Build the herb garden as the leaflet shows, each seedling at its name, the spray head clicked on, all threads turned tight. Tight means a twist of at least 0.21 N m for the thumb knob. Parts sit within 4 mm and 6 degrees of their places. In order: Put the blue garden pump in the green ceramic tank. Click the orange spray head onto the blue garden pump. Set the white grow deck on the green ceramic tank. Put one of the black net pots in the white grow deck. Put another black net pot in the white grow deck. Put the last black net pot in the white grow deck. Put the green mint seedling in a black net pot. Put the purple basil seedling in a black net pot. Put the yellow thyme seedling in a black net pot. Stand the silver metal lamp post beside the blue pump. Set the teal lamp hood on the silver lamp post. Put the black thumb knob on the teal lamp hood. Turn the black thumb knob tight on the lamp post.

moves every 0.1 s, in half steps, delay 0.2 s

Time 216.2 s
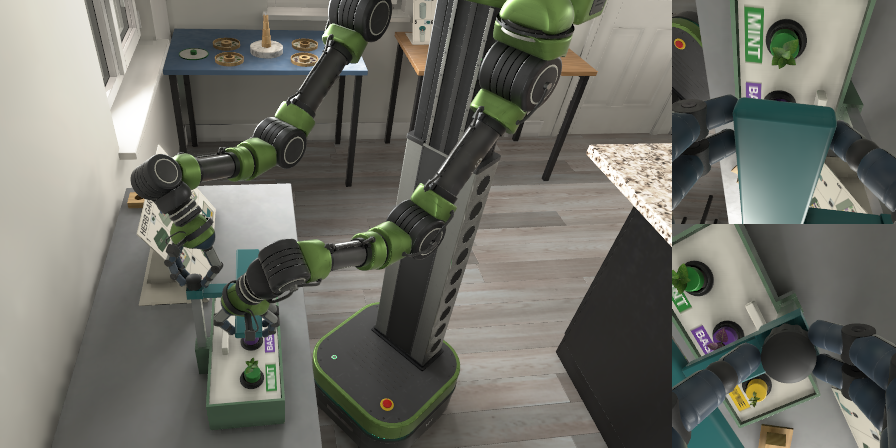C540 R440707442496598483402500522029t500477645i512523647m488524647e480668521 L470717418497598520401500487050t500533645i512467646m488466646e556682461

R504498500500572500500m500489497
R504498500500600500500t500512496i500490497m500488497
R504498500500618500500t500507498i500494498m500492498
R504498500498626501500t500508498i500493498
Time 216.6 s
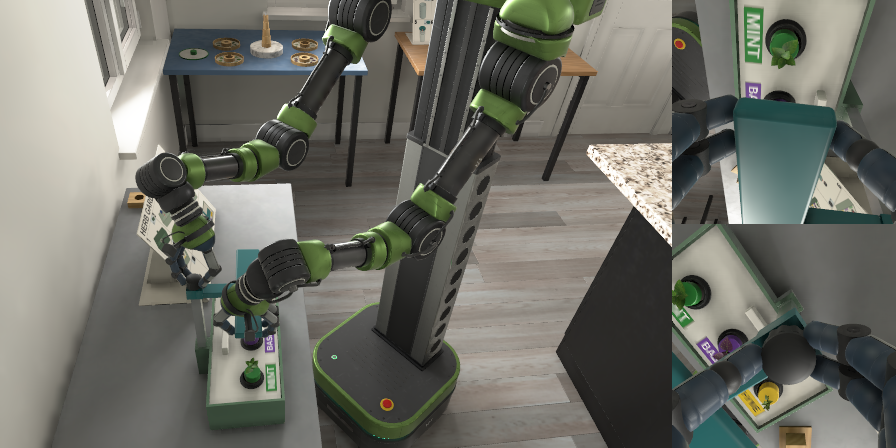C540 R439707442493599485409500542023t500480644i512520646m488521646e482672523 L470717418497598521401500487050t500533645i512467646m488466646e556682461

R504498500498626501500t500510497i500492497m500491497
R506498498498628501500t500512496i500491497m500490497
R506498498499628503500i500490497m500489497
R506498498499628503500m500490497
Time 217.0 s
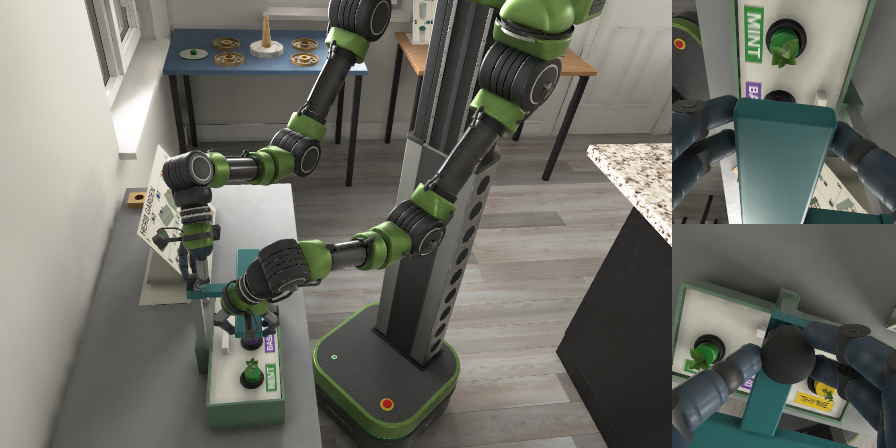C540 R439707442485599494458499591023t500480644i512520646m488521646e490680528 L470717418497598521401500487050t500533645i512467646m488466646e556682461

R506496498499602503500
R506496498499562503500
hold
hold
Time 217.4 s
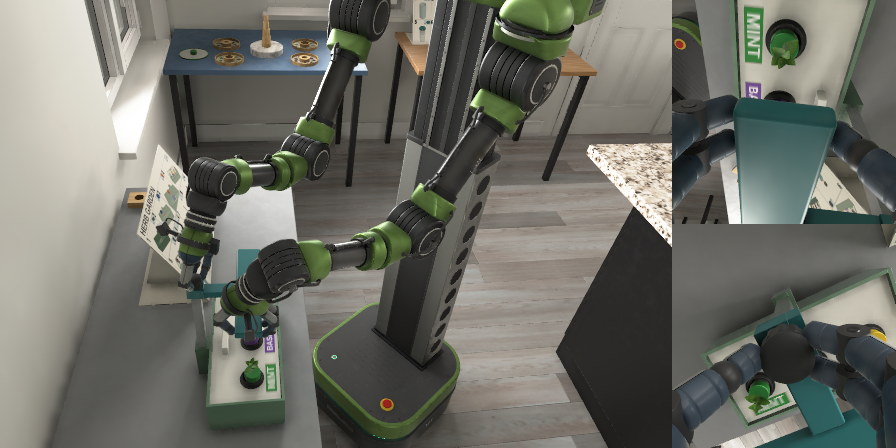C540 R439707441484599505528500596023t500480644i512520646m488520646e495681526 L470717418497598520401500487050t500533645i512467646m488466646e556681461

hold
R503498503500500500500
hold
hold
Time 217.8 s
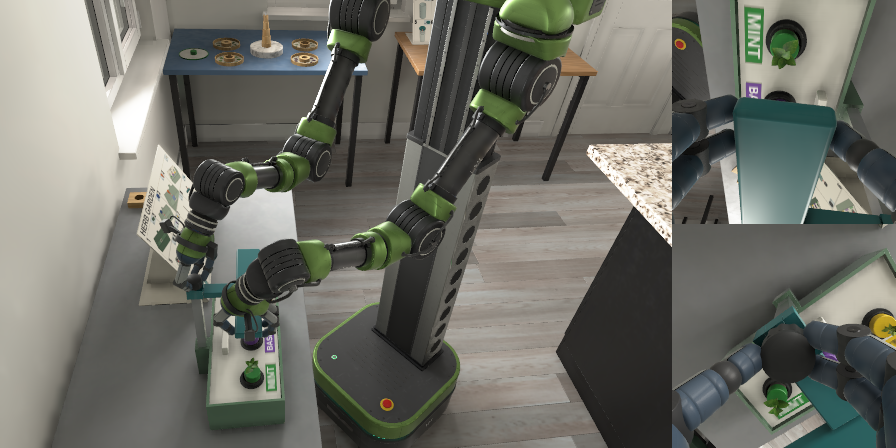C540 R439707441484598506539500592023t500480644i512520646m488520646e496681525 L470717418497598520401500487050t500533645i512467646m488466646e556682461

hold
hold
R503498501500500500500
hold
hold
hold
R503498501500500500500
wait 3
R505498502500496500500t500509497i500492497m500493498
R508496503503488501500t500503499i500497499m500498499
R508496503503468501500t500499500i500501500m500501500
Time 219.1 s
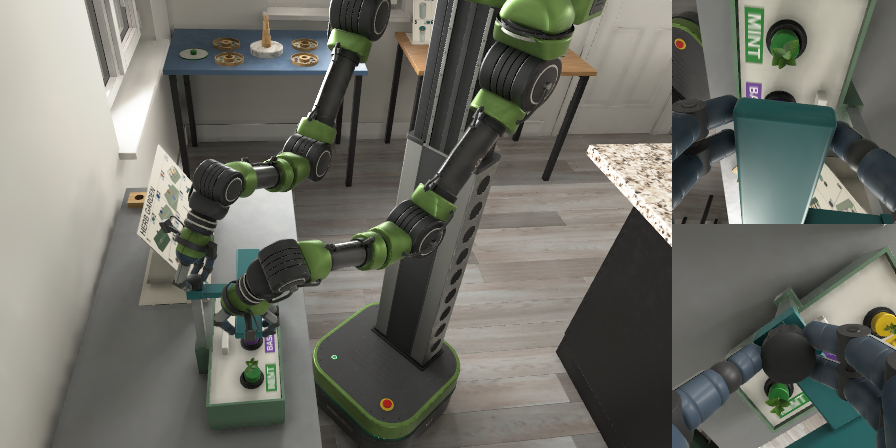C540 R439707441484599506540501592023t500480644i512520646m488520646e496681525 L470717418497598520401500487050t500533645i512467646m488466646e556681461

R506498504503446501500t500498500i500502500m500502500
R504498505500416500500t500499500i500501500
R502498506500394500500m500501500
R501498506499378498500
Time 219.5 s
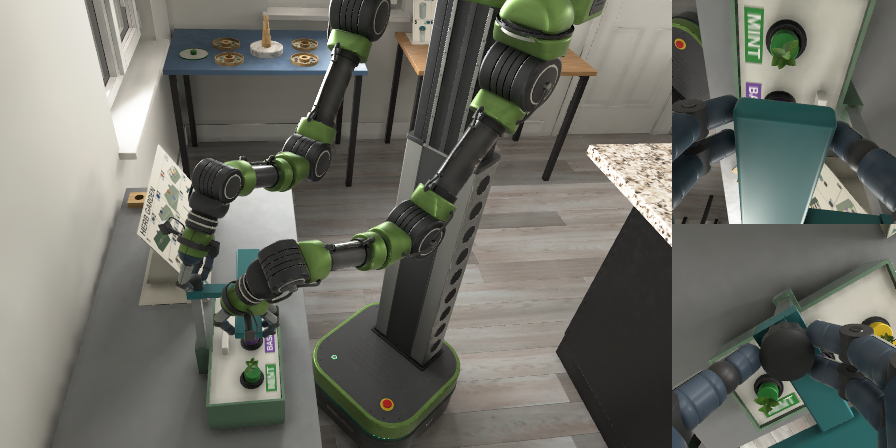C540 R440707441483598505525500597026t500478645i512522646m488521646e496681526 L470717418497598521401500487050t500533645i512467646m488466646e556681461

R498498505499374498500 L501498502500500500500
R497498503499372498500t500501500i500499500
R499498503499372498500
R499496503499372498500
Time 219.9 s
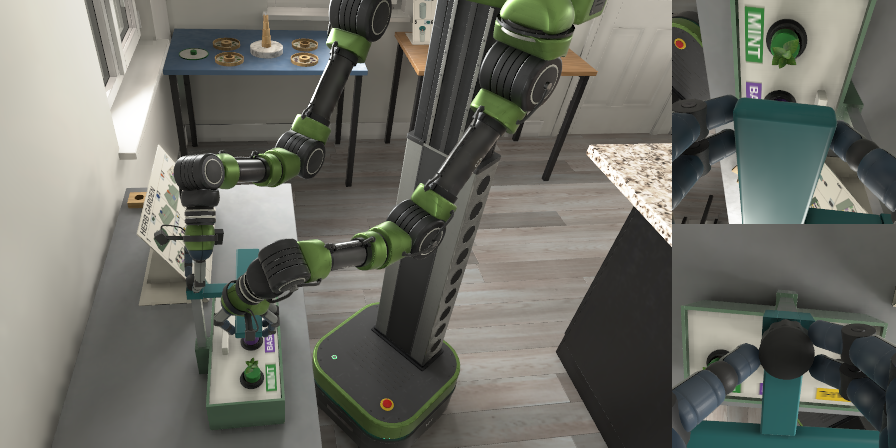C540 R440707442484598494461499592028t500477645i512523646m488522646e491680528 L470717418497598521401500487050t500533645i512467646m488466646e556681461

R500496504499378498500
R502496504499412498500 L503498501
hold
hold
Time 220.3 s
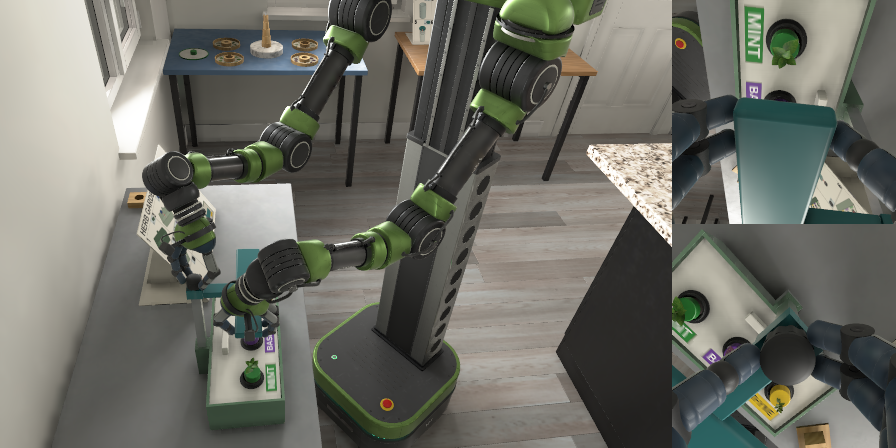C540 R439708442492598484409499541027t500478645i512522646m488522646e482672523 L470717418498598521401500487050t500533645i512467646m488466646e556681461

hold
Rm500499500
hold
R503498501500502500500i500498500
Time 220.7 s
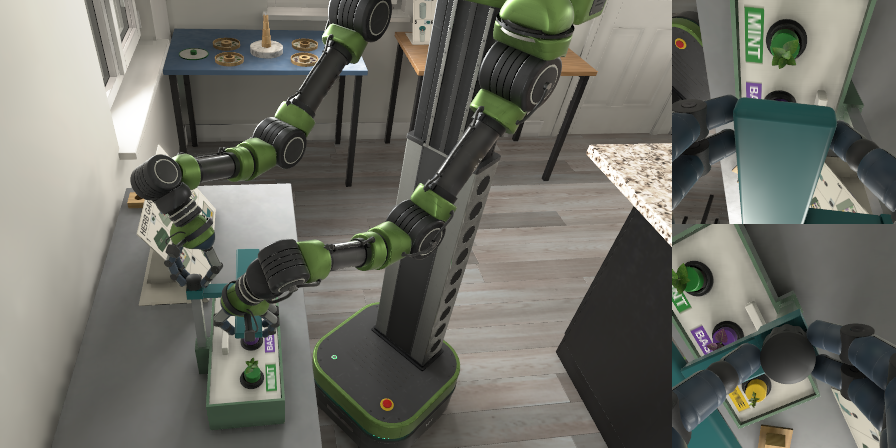C540 R440707442496598483402500522028t500478645i512522647m488523646e480669521 L470717418498598521401500487050t500533645i512467646m488466646e556681461

R503498501500504500500t500506499i500494499m500495499
R503498501500518500500t500512496i500490497m500490497
R503498501500540500500t500513496i500489497m500489497
R503498501500570500500t500513495i500488496m500488496
R503498501500596500500m500488497
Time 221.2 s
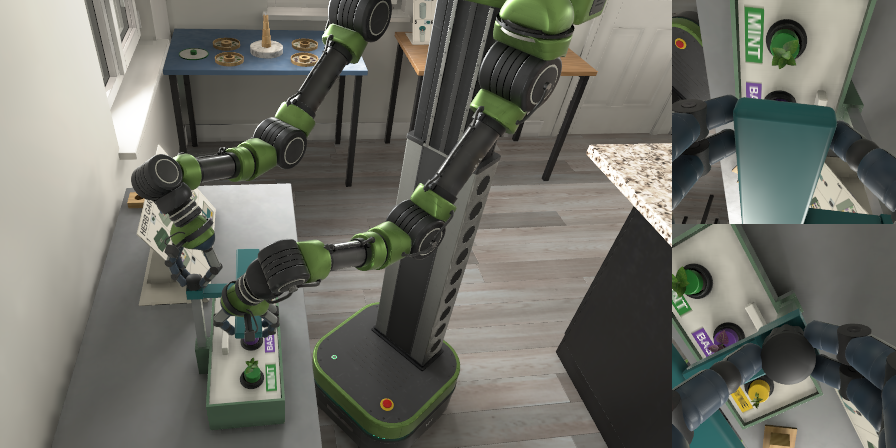C540 R440707442495599484404500527024t500480644i512520646m488522646e480669521 L470717418498598521401500487050t500533645i512467646m488466646e556681461

R504498500500616500500
R504496500498624501500m500489497
R506496499498628501500
R506498498498628501500
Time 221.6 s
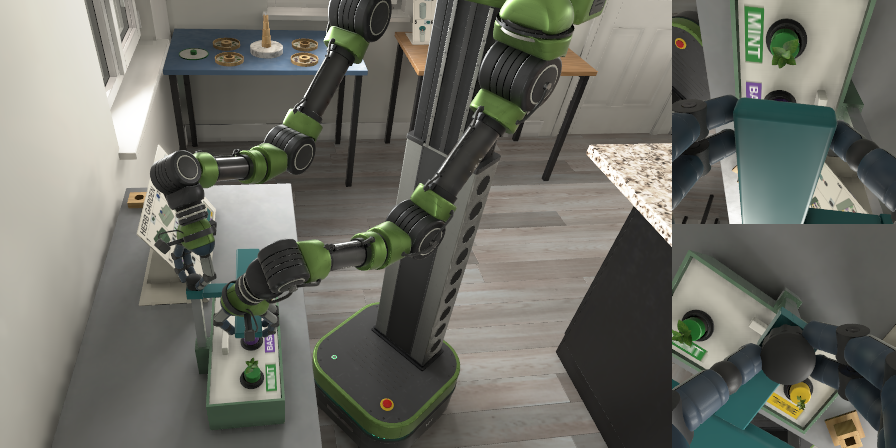C540 R439708442487599490433499574023t500480644i512520646m488521646e485676525 L470717418498598521401500487050t500533645i512467646m488466646e556681461

R506498498499628503500
R506496498499628503500
R506496498499604503500
R504496498499566503500
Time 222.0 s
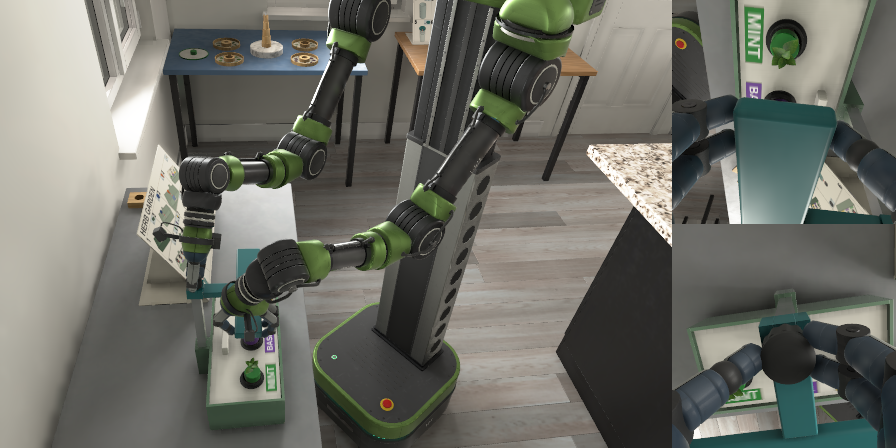C540 R439708442484599501502499600023t500480644i512520646m488521646e493681527 L470717418498598521401500487050t500533645i512467646m488466646e556681461

R504496500
hold
hold
hold
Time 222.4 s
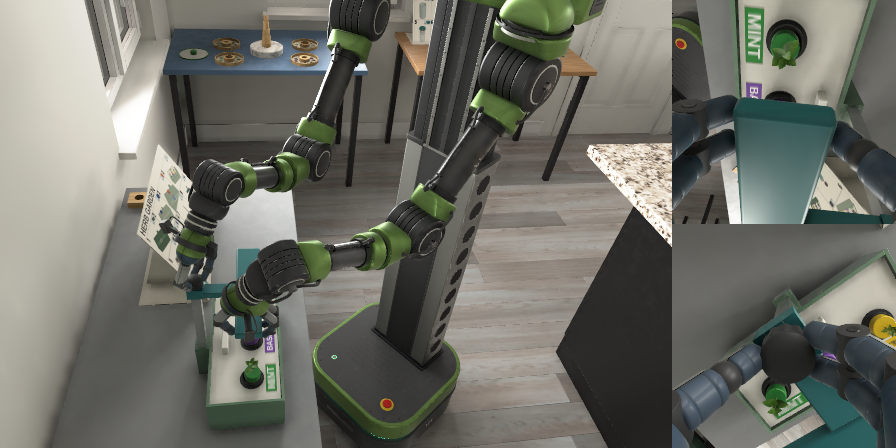C540 R439708441484599506539500592023t500480644i512520646m488521646e496681525 L470717418498598521401500487050t500533645i512467646m488466646e556681461

R503498501500500500500
hold
hold
hold
R503498501500500500500
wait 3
R505496502500496500500t500509498i500492498m500492498
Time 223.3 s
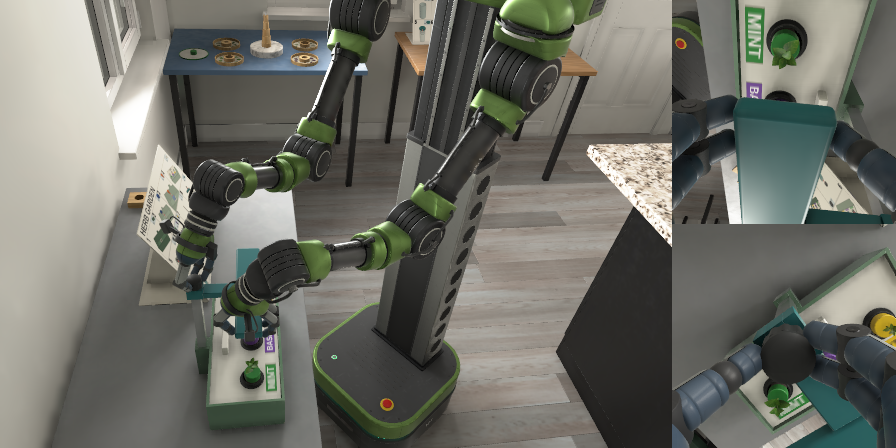C540 R439708441484599506539501592023t500480644i512520646m488521646e496681525 L470717418498598521401500487050t500533645i512467646m488466646e556681461

R506496504502488499500t500502499i500498499m500498499
R507496506502468499500t500499500i500501500m500501500
R507498506502446499500t500499500i500501500m500502500
R507498506500416500500
R502498506500394500500m500501500
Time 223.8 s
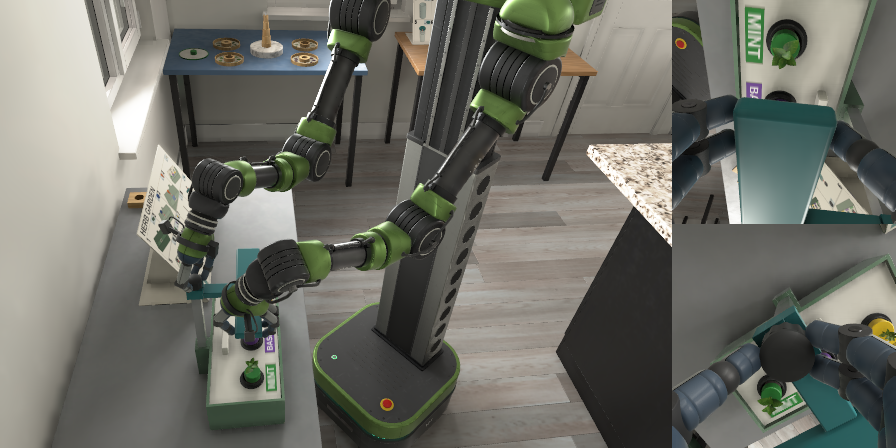C540 R439707441484599505530500596026t500478645i512522647m488522646e496681526 L470717418498598521401500487050t500533645i512467646m488466646e556681461

R501498506500380500500
R498498505500374500500t500501499
R499498503499372498500i500499499
R499498503499370498500
